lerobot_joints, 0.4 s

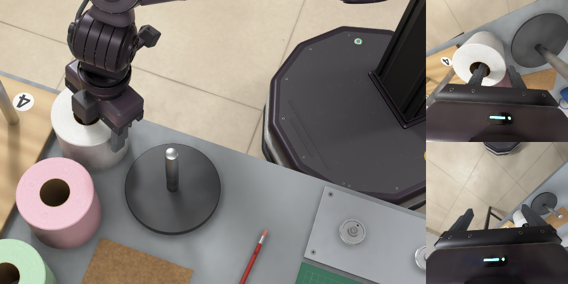R joints 129 20 -113 89 -84 36 153, 504 -94 277, 0 0 -100, 0 100 0, 110. L joints 96 -11 -137 25 -67 37 154, 695 85 96, 15 6 -99, -34 94 0, 53. Torso joints 685. Camera 769 536 1020, -21 -36 -91, -90 43 4
{"right_j1.pos": 129.2, "right_j2.pos": 19.9, "right_j3.pos": -112.7, "right_j4.pos": 88.5, "right_j5.pos": -83.8, "right_j6.pos": 36.4, "right_j7.pos": 153.2, "right_grip.pos": 100, "left_j1.pos": 96.3, "left_j2.pos": -10.8, "left_j3.pos": -136.7, "left_j4.pos": 24.7, "left_j5.pos": -66.8, "left_j6.pos": 37.4, "left_j7.pos": 153.8, "left_grip.pos": 48, "t1.pos": 684.7}

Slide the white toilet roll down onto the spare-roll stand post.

{"right_j1.pos": 129.3, "right_j2.pos": 19.9, "right_j3.pos": -112.7, "right_j4.pos": 88.5, "right_j5.pos": -83.9, "right_j6.pos": 36.5, "right_j7.pos": 153.1, "right_grip.pos": 100, "left_j1.pos": 94.8, "left_j2.pos": -11.5, "left_j3.pos": -138.9, "left_j4.pos": 23.2, "left_j5.pos": -64.9, "left_j6.pos": 38.5, "left_j7.pos": 154.9, "left_grip.pos": 48, "t1.pos": 683.9}
